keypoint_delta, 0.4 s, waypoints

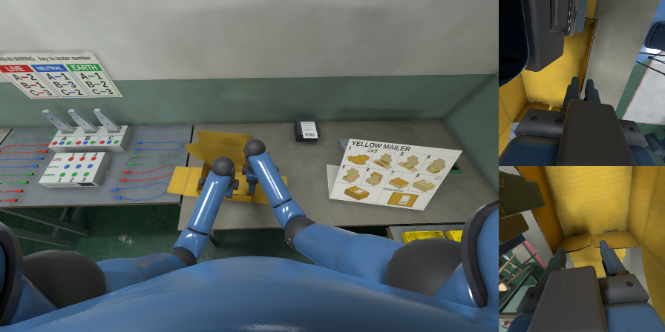R 15 784 385, -2 99 -12, 11 12 99, 66. L -88 787 337, 0 100 0, -11 0 -99, 16. Base. Camera 868, 0 85 52, 100 0 0

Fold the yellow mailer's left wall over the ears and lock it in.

R502512504499499493501501502 L469475506502499500496499501 B500500500
